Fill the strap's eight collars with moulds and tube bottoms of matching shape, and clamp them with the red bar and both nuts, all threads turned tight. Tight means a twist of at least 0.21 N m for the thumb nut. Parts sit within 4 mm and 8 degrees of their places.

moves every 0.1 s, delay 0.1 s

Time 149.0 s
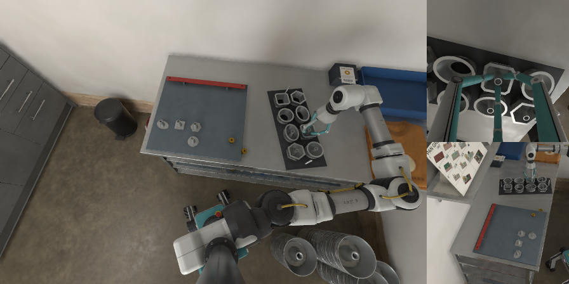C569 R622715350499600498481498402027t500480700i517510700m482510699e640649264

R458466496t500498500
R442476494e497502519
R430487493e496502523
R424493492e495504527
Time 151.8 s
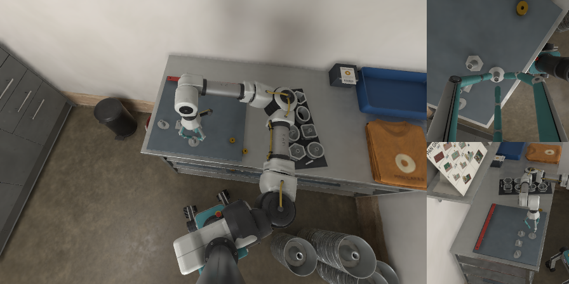C569 R475704338500600500484500401032t500478700i519511700m481511699e561649347

R496502498
hold
hold
hold
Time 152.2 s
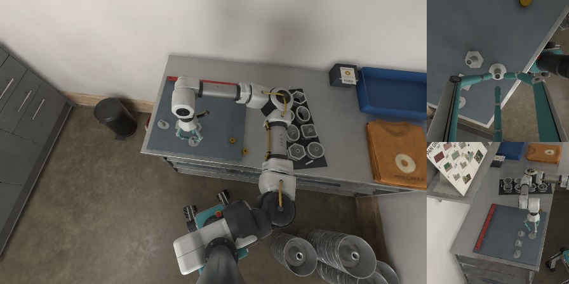C569 R473706337500600500484500401032t500478700i519511700m481511699e559650347

R500510499
R500521499e504508499
R500528499
R500527499
R499519498
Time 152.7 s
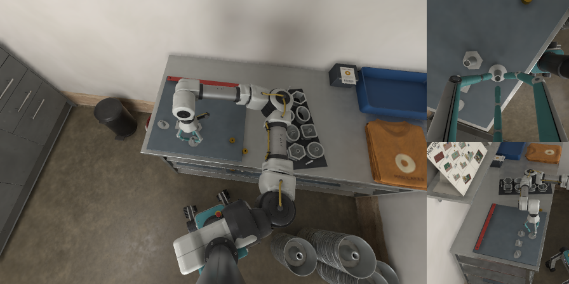C569 R473711338500600500483500401032t500478700i519511700m481511699e560652347

hold
hold
Rt500504500i497498500m502499500
R500499499t500506500i496497500m504498500
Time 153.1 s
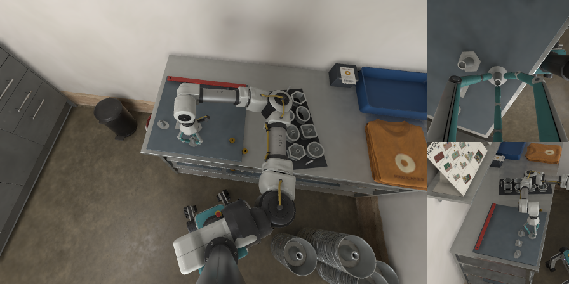C569 R473716338500600500484500401032t500478700i519511700m481511699e560655347

Rt500506500i496497500m504498500
Rt500506500i495498500m504498500
Rt500506500i495498500m504498500
Rt500506500i495498500m504498500
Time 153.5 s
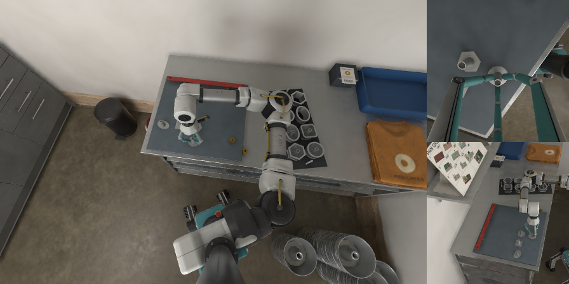C569 R473716338500600500484500401020t500485700i515508700m485509699e560655347

Rt500501500i500499500m504497500
Rt500506497i493495497m506496497
Rt500512495i486491494m513492494
Ri485492494
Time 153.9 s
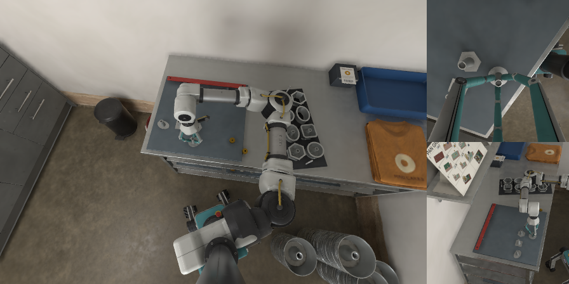C569 R473716338500600500484500401016t500487700i513508700m487508700e560654347

hold
hold
R499486499
R500473499t500510497
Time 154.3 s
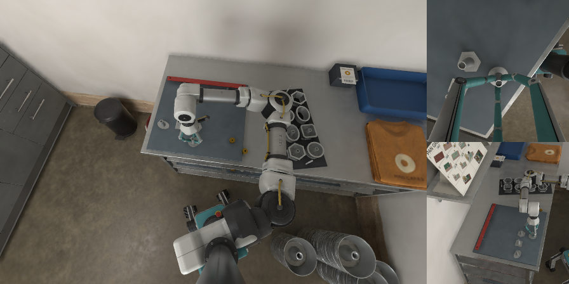C569 R473716338500600500484500401014t500489699i512508699m488507699e560655347

R502458499
R507452500
R519453504e518472496
R534459509500500499500e536469491
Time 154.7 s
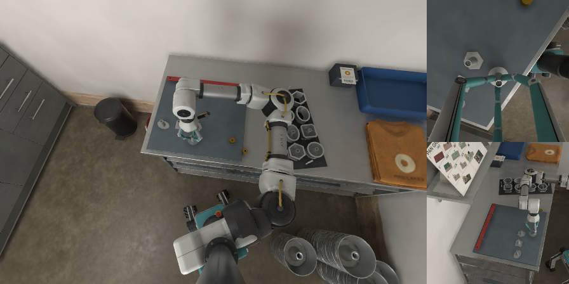C569 R474707338499600500484500401014t500489699i512508699m488507699e560650347

R551471513
R564483516
R572493518
R575497520
